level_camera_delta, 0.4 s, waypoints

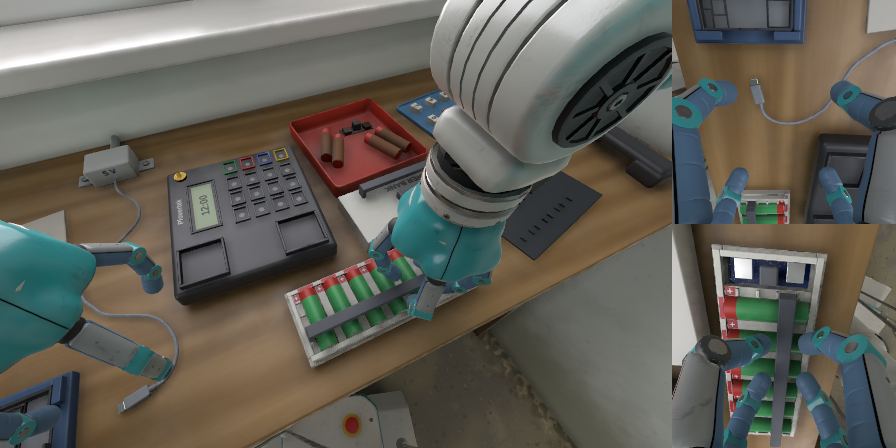R 84 270 133, -1 100 1, -27 1 -96, 32, tips 0 -22 124, 24 0 123, 0 23 124, -23 0 123. L -182 238 62, -1 100 0, -94 -1 35, 91, tips 0 52 123, 52 0 123, 0 -52 123, -52 0 123. Base. Head -7 53. Camera 312, 0 80 60, 100 0 0

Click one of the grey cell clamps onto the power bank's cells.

R472495488500436499493t500503500i496500500m500497500r503500500 L500500500500500500501t500501500i500500500m500500500r500500500 B500500500
